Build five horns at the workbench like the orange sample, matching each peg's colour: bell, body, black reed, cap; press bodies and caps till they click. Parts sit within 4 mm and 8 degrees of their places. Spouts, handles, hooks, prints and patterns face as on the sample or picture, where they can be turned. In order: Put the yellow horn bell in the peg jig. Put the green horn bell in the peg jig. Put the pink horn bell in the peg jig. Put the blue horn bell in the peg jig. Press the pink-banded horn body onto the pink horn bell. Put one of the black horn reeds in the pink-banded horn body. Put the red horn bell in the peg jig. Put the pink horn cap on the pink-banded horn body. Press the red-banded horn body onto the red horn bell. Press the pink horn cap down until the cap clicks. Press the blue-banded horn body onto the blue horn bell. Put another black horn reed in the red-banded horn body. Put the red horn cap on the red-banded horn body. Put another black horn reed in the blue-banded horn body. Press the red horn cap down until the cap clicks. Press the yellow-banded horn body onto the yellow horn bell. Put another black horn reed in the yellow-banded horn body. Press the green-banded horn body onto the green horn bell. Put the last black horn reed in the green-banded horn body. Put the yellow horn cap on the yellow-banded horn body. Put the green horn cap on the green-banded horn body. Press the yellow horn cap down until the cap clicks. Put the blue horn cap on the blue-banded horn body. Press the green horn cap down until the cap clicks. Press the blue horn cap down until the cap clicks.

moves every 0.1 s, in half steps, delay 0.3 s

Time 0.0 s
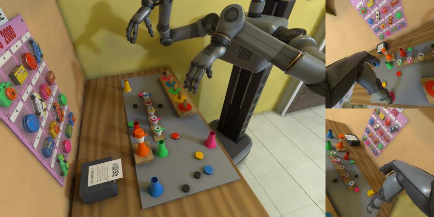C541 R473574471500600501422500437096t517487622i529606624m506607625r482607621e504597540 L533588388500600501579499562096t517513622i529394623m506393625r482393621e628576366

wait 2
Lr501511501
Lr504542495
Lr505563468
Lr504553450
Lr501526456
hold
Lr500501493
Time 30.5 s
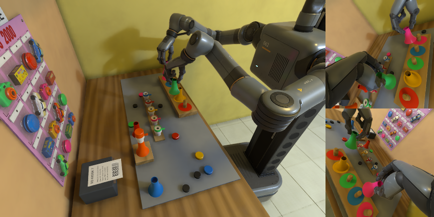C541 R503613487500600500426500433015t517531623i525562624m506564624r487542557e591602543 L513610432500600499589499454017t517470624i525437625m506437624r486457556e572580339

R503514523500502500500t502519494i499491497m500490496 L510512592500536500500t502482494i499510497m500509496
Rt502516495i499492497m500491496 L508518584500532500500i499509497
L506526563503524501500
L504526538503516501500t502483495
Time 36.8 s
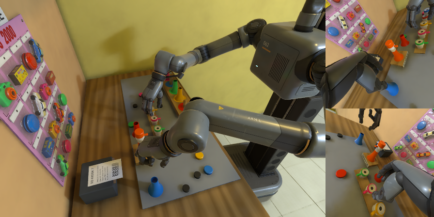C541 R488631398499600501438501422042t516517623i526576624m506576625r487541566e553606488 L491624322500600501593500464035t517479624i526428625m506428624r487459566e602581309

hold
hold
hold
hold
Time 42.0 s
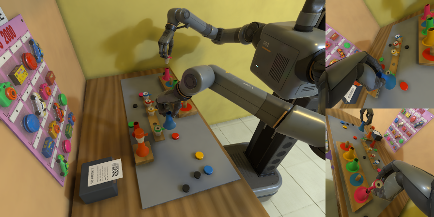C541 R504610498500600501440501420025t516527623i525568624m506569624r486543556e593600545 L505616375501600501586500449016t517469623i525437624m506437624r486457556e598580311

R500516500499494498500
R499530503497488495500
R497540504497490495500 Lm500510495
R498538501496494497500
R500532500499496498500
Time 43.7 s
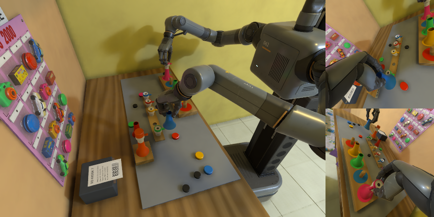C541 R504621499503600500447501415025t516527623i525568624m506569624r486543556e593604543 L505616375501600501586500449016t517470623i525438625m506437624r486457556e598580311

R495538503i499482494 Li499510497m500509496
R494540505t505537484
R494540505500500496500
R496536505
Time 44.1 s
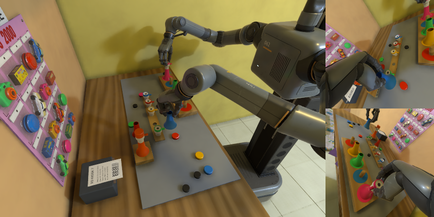C541 R504622499502600499447501415024t517526623i525567624m506567623r486543556e593605543 L506616375501600501586500449016t517470623i525438624m506437624r486457556e598580311

R497526504
R497516504
R499514503
hold
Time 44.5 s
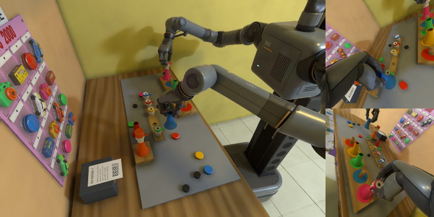C541 R504622499502600499447500415024t517526623i525567623m506567623r486543556e593605543 L506616375500600501586500449016t517470623i525437625m506437624r486457556e598580311

hold
L498500501t502482494
Rt503529489i499487496m500487495
R501510502t501510498i500496499m500495499
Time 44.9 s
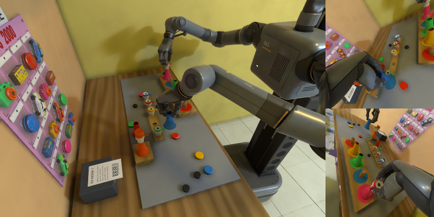C541 R504622499503600499447501415025t517526623i525567623m506567623r486543556e593604543 L505616375501600501586500449016t517470623i525437625m506437624r486457556e598580311

R503504501t500499500i500501500m500501500 L498502505
R501502502t500499500i500501500m500501500 L498498526500502500500
Rt500498500i500501500m500502500 L502494551498504501500
R503502501t500498500i500502500m500502500 L505492579498504501500
Rt500493500i501506500m500506500r500499502 L506490601500504500500e452500537
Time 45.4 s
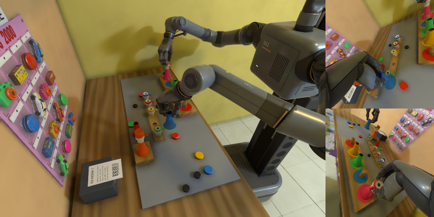C541 R504622499503600499447501415029t516523623i526569624m506569624r486543556e593604543 L505616377501600501586500449016t517470623i525438625m506437624r486457556e598581312

Ri501509500m500508500r500499505 L506488610500506500500
R498500501t500496501i501506501m500506501r500499505 L506488610500506500500
Ri500501501m500502501r500499505 L506490610501506502500
R500492500m500499501r500499505 L506490610
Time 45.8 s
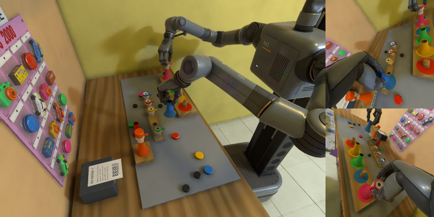C541 R504622499504600499447501415039t516518623i526574624m506574624r487542558e593604543 L506614397501600500584499446016t517470623i525438625m506437624r486457556e588581319

R502472499500502500500r500499504 L507490612501504502500
R500454504500504500500r500499503 L506490610500506500500e453490570
R499448514501512502500r500499502 L506492610500506500500e456488575
R497454524501524502500t500504500i500497500m500497500 L507492612501506502500e460488580
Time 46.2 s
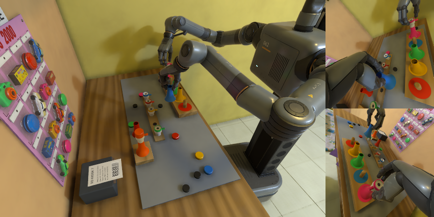C541 R504620499504600499446502416042t516517624i526576625m506576625r487541565e593603543 L507611422500600500582500443016t517470623i525438625m506437624r486457556e576582333

R496476531500532500500t501505499i500498500m500498499 L509496611501506502500
R497500538500536500500t501515497i499493499m500493498r500500498 L507498612501506502500
R496518540503536501500t500503500i500498500m500498500r500501500 L507500612
R494528539503536501500t501510498i500495499m500495499r500500498 L506504610500504500500
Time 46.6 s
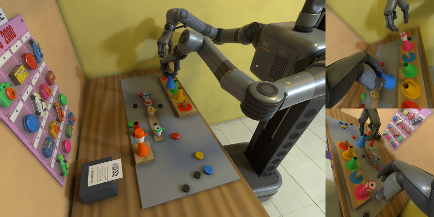C541 R503611504503600499433501425037t517520624i526573625m506574625r487540567e594600545 L509610446500600500579500439016t517470623i525438625m506437624r486457556e568579350

R494536539501538502500t500494501i500502500m500501501r500500501 L506512605500506500500
R495544539501538502500 L505518599503506501500
R495552539501536502500 L504526572
R494558537501536502500r500500501 L503532539501502502500
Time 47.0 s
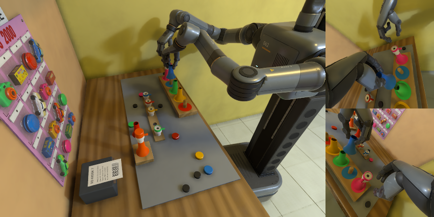C541 R502616512502600499415502447024t517528622i526569624m506570624r487540565e600602547 L510611470501600499577499436016t517470623i525438625m506437624r486457556e564578371

R495568534503536501500 L499520514
R496574531504532503500 L499506503
R498568522501522502500
R499552512501512502500
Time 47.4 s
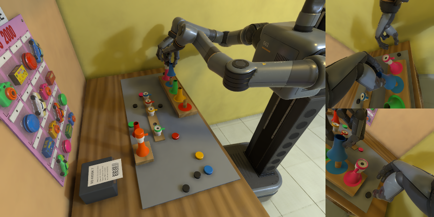C541 R501629521501600500404501472033t517522623i526572624m506571624r487540567e607607547 L511617481500600500576500434016t517470623i525438625m506437624r486457556e564579381

R500530504
hold
hold
hold
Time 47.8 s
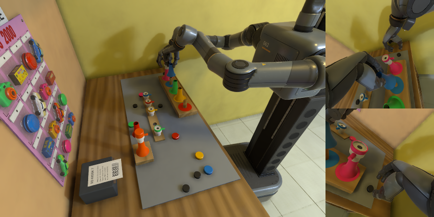C541 R501640524500600500402500483033t517522623i526572624m506571624r487540567e611611545 L511617481500600500576500435016t517470623i525438625m506437624r486457556e564579381

hold
R499520498 L499520498e502506495
R500542496 L499540498503498501500e501514493
R500550496499502498500 L499552498
R501544497 L499556498
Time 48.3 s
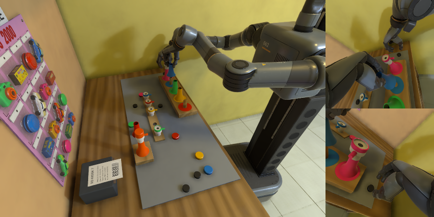C541 R501641524500600501402500482033t517522623i526572624m506571624r487540567e611612545 L511617481500600500576500434016t517470623i525438625m506437624r486457556e564580381

R499534498 L500548500
R502526499 L501536502
R502512499 L502526499
L502520499
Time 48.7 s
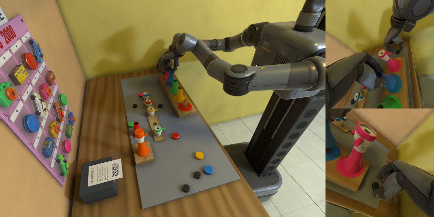C541 R501651523501600500401501483033t517522623i526572624m506571624r487540567e612615543 L510629480500600501576501435016t517470623i525438625m506437624r486457556e565585380

L500512500
hold
hold
hold
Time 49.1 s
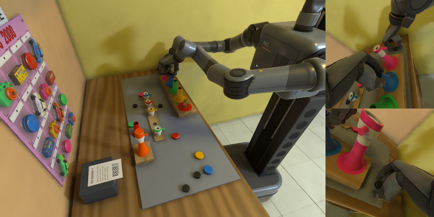C541 R501653523500600500401500483033t517522623i526572624m506571624r487540567e612616543 L510633481499600501576501435016t517470623i525438625m506437624r486457556e566587380

Lt502480494i499511496m500510496
Rt500503500i500499500m500497500 Lt501485496i499508497m500507497
R498502501t500505500i499493500m500495500 Lt500495499i500503499m500503499
R498504501i499491500 L500502500t500501500i500499500m500499500
Rt500504500i500496500m500495500 Li500498500m500498500
Rt500504500i500496500m500496500 Lt500502500i500498500m500498500
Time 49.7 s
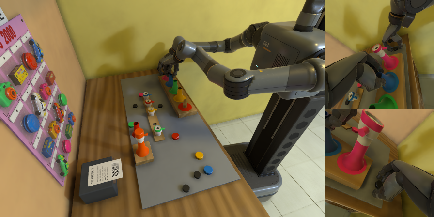C541 R501653523500600500401500483029t517524623i526570624m506569624r487540567e612616543 L510634481499600501576501435017t517470623i525438624m506437624r486457556e566587380

Rt500505500 Lt500502500i500498500m500498500
Rt500505500m500498500 L499496498t500506500i501493500m500494500r500501502
Rt500505499m500498500 L499478498t500507500i501492500m500493500r500501505
R498500501t501514497i500495499m500494498r500500498 L499456498t500505500r500503506
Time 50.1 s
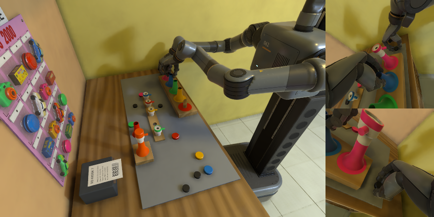C541 R501653523501600500401501483022t517525624i525564624m506564624r487540567e612616543 L511634481499600501576501435022t516473623i525435624m506434624r486457556e566587380

R500484500t502521493i499491497m500490496r500500497 L496442493m500498501r500502507
R499460498t501517495i499492498 L491440482500498500500r500501505
R498434492t501514496i499493498m500491497r500500497 L480458454500496500500r500500504e494476467
R497416486t500511497i500494498m500492497r500500497 L469480428500494500500
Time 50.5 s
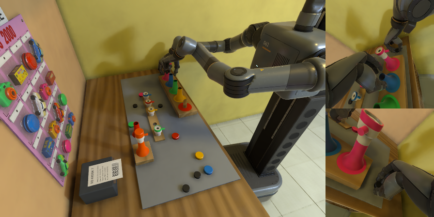C541 R501652523501600500401501483016t517530623i525562624m506563624r487540565e612615543 L510626480499600501576501435035t516479623i526427624m506428624r487460563e565584379

R497410477t500510498i500495499m500494498 L462494411499490498500
R496410471t500508498i500496499m500495498r500500497 L460498406499490498500
R497410463t500507498i500497499 L457500405500490500500
R500414457t500506499i500498500m500496499r500500497 L459500404500490500500
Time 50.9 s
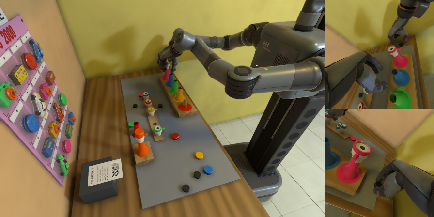C541 R500636520500600500401500483016t517529623i525562624m506562625r487540562e608610545 L504620466500600501579501439035t516479623i526427624m506428625r487460566e564581369

R506420447501500502500t500504499i500499500m500497499r500501498 L459500404499490498500e510494445
R511428440r500502499 L459500404499490498500
R516444440t500503499m500497499r500501501 L458500402500490500500
R516464444i500499499r500500502 L459502404500490500500
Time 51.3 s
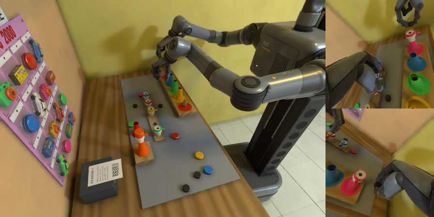C541 R500617511500600501401500483017t517528624i525562625m506563625r487541559e601604546 L495620446500600501584501445035t516479623i526427624m506428625r487460566e566582356

R513490459t500502499m500498499r500499503 L458502407498490501500
R510510477t501504500m500497499 L458502407498490501500
R506514490t501506499i500498499m500496498 L458504407499490498500
Rt501509498i500497499m500495498r500501499 L459506404499490498500
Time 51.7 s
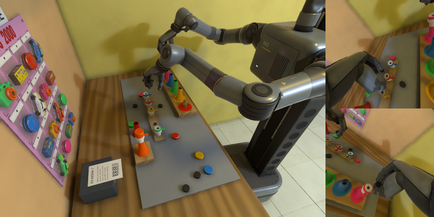C541 R503609499499600501401499484018t517528623i525562624m506562625r487541560e597601546 L486620425500600501588501452035t516479623i526427624m506428625r487460566e569582347

Rt500508498r500501498 L459508404500490500500e508496477
Rr500500497 L460512406500490500500e511492478
Rt500506499r500501498 L460516410498490501500e507498487
L463520418498492501500
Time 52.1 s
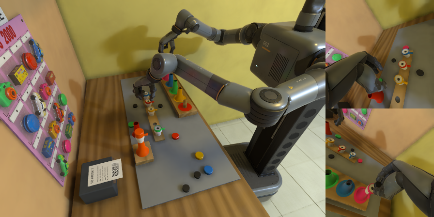C541 R504611498499600501401499483017t517528624i525562624m506562624r487542560e597602546 L476622404501600501591500458035t516479623i526427624m506428625r487460566e572582341

Ri500498500 L475526439500494500500
L484524465500496500500
Rm500497499 L493516486
Rt500505499r500499500 L498506496
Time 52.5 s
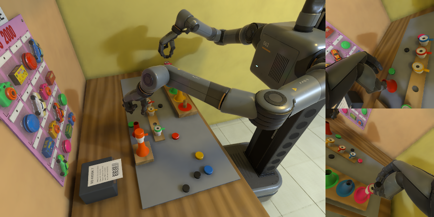C541 R504611498499600501401500483017t517528624i525562624m506562624r487543558e597602546 L469626387501600501593500464035t516479623i526427624m506428625r487460566e573583339

Rt500504499i500499500r500499501
Rm500497499r500499502
hold
Rt500504499
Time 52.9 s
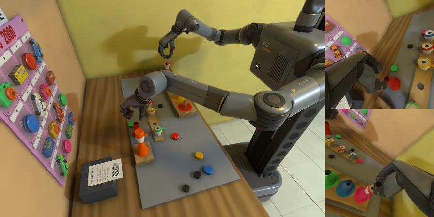C541 R504611498499600501401499483017t517528624i525562624m506562625r487542559e597602546 L468628385501600500593500464035t516479623i526427624m506428625r487460566e573583339

Rm500498499r500500501
Rt500503499r500500502
R500502500 L502502499
R500514500498498501500t500504499m500497499 L500520500
R499528498 L498540501
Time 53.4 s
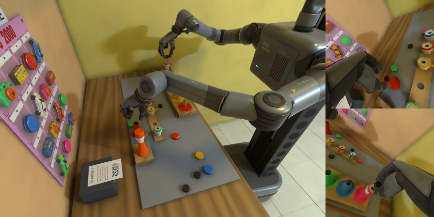C541 R504611498499600501401500483018t517528624i525562625m506562625r487541561e597602546 L468628385501600500593500464035t516479623i526427624m506428625r487460566e573583339

R499532498t500506499i500498499m500496499r500500499 L498546501
R500528500r500500498 L500542500
R502522499 L500534500
R502514499 L500522500
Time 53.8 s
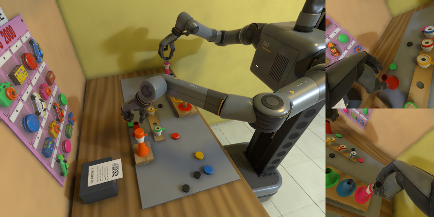C541 R504616498499600500402499483018t517528624i525562625m506562625r487541562e599605545 L468635385501600500594499465035t516479623i526427624m506428625r487460566e573587340

R500508500 L500512500
R500504500
Rr500500499
Rt501507498i500498499m500496498 L501500502500498500500
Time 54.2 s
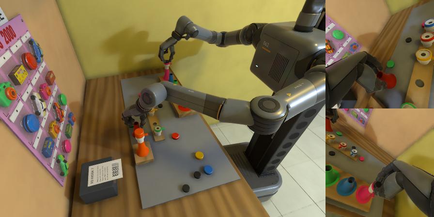C541 R504618498499600500402499482017t517528624i525562624m506562625r487541560e600606545 L468640385501600500593500465035t516479623i526427624m506428625r487460566e573589341

Rt501508498i500497499r500501498
hold
Rt500507499i500498500 Lt500498500i500502500m500503500
Rt500502500i500499500m500499500r500499500 L499500498t500492500i499508500m500509500
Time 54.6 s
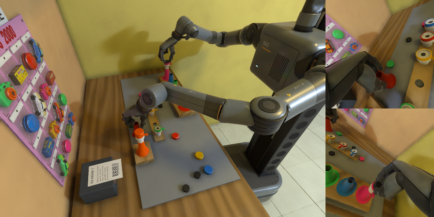C541 R504619498499600500402499482017t517528623i525562624m506562624r487542559e600606545 L468640385500600500594500465035t516479623i526427624m506428625r487460566e573589341

R500500500t500499500i500501500m500501500r500499501 L499502498t500489500i499511500m500506500
Rt500499500 Lt500494500i500505500m500506500
Rt500498500i500502500m500502500 Lt500497500i500505500m500504500
Rt500498500i500503500m500503500 Lt502488496i499507498m500507497r500500499
Rt500494499i501506500m500509500r500500501 L500496500t503474490i499514495m500513494r500500497
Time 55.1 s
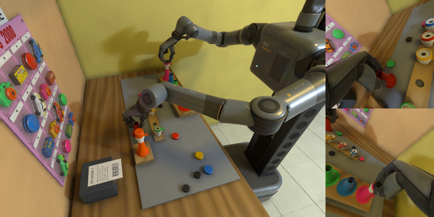C541 R504619498499600500402499482019t517527624i525562624m506562624r487541559e600606545 L468641385500600500594500465021t516472624i525435625m506435625r487460566e573589341

R500496500t500495500i501507501m500510501r500499504 L503476501t503477492i499511496m500510495
R500490500t500497500m500510501r500499505 L507450505i499512496m500510496r500500497
R502472499i500504500m500503500r500499505 L527430517t502480493r500500497e510468472
R497456495m500499500r500500504e484476504 L550424535t502481494r500500497
